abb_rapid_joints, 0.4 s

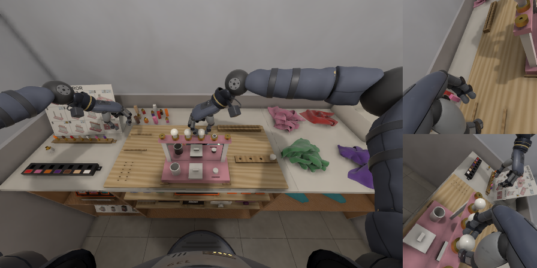R joints 105 30 -108 98 122 -46 -35, 492 -2 1067, 0 0 -100, 1 100 0, 22, tips 16 29 124, 24 66 125, 6 66 125, -10 41 57, -22 41 52. L joints 108 67 -117 88 122 -50 -43, 563 356 1035, 1 0 -100, -64 77 0, 35, tips 16 -22 124, 23 -72 125, 6 -72 125, -10 -40 66, -21 -39 59. Torso joints 745. Base. Head 0 48. Camera 129 -1 1455, 67 0 -74, 0 -100 0
T_ROB_R: MoveAbsJ [105.4,29.8,-107.5,97.7,122.4,-46.3,-34.6], vmax, fine, tool0;
T_ROB_R: g_MoveTo 21.8;
T_ROB_R: Set_thumb [15.5,29.0,124.5];
T_ROB_R: Set_index [23.5,65.7,125.3];
T_ROB_R: Set_middle [6.2,65.9,125.4];
T_ROB_R: Set_ring [-9.9,41.4,57.1];
T_ROB_R: Set_little [-21.6,40.5,51.9];
T_ROB_L: MoveAbsJ [107.7,67.3,-116.8,87.6,121.9,-49.9,-43.2], vmax, fine, tool0;
T_ROB_L: g_MoveTo 35.3;
T_ROB_L: Set_thumb [15.6,-21.8,124.1];
T_ROB_L: Set_index [23.5,-72.2,125.4];
T_ROB_L: Set_middle [6.1,-71.9,125.2];
T_ROB_L: Set_ring [-9.6,-40.3,65.7];
T_ROB_L: Set_little [-21.1,-39.0,59.4];
Set_torso [744.8];
Set_base [0.0,0.0,0.0];
Set_head [0.1,48.0];

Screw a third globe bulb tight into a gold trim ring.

T_ROB_R: MoveAbsJ [124.5,23.4,-129.6,109.7,100.9,-23.5,20.8], vmax, fine, tool0;
T_ROB_R: g_MoveTo 6.6;
T_ROB_R: Set_thumb [15.4,43.4,120.2];
T_ROB_R: Set_index [22.5,59.1,123.2];
T_ROB_R: Set_middle [6.1,57.7,122.2];
T_ROB_R: Set_ring [-9.9,42.5,56.0];
T_ROB_R: Set_little [-21.7,41.7,50.8];
T_ROB_L: MoveAbsJ [107.5,67.2,-116.8,87.4,122.0,-49.7,-43.4], vmax, fine, tool0;
T_ROB_L: g_MoveTo 35.2;
T_ROB_L: Set_thumb [15.5,-22.2,124.1];
T_ROB_L: Set_index [23.4,-72.2,125.3];
T_ROB_L: Set_middle [6.1,-71.2,125.2];
T_ROB_L: Set_ring [-9.7,-40.2,65.1];
T_ROB_L: Set_little [-21.4,-39.5,59.0];
Set_torso [745.9];
